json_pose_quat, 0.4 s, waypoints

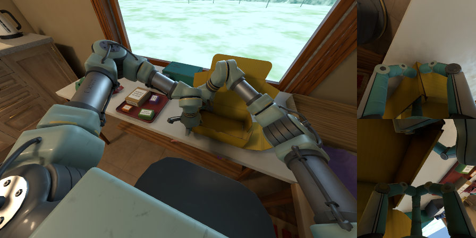R 566 139 86, 2 43 -90, 3 90 43, 0, tips 0 -8 128, 6 2 128, -6 3 129. L 462 119 25, 21 -1 -98, 45 89 9, 8, tips 0 15 134, 7 -5 126, -11 -4 132. Base. Head 23 49. Camera 98 32 521, 61 26 -75, 39 -92 0
{"right": {"position": [0.566, 0.139, 0.086], "rotation": [0.005, 0.014, 0.975, 0.222], "gripper": 0.000, "thumb": [0.000, -0.008, 0.128], "index": [0.006, 0.002, 0.128], "middle": [-0.006, 0.003, 0.129]}, "left": {"position": [0.462, 0.119, 0.025], "rotation": [0.103, 0.234, 0.967, 0.019], "gripper": 0.008, "thumb": [0.000, 0.015, 0.134], "index": [0.007, -0.005, 0.126], "middle": [-0.011, -0.004, 0.132]}, "base": [0.000, 0.000, 0.000], "head": [0.401, 0.848]}

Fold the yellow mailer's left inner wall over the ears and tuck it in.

{"right": {"position": [0.565, 0.140, 0.082], "rotation": [0.004, 0.013, 0.974, 0.226], "gripper": 0.012, "thumb": [0.000, -0.016, 0.132], "index": [0.013, 0.003, 0.132], "middle": [-0.013, 0.003, 0.133]}, "left": {"rotation": [0.103, 0.234, 0.967, 0.020], "gripper": 0.000, "thumb": [0.000, 0.009, 0.129], "index": [0.002, 0.001, 0.121], "middle": [-0.007, -0.003, 0.129]}, "head": [0.400, 0.848]}
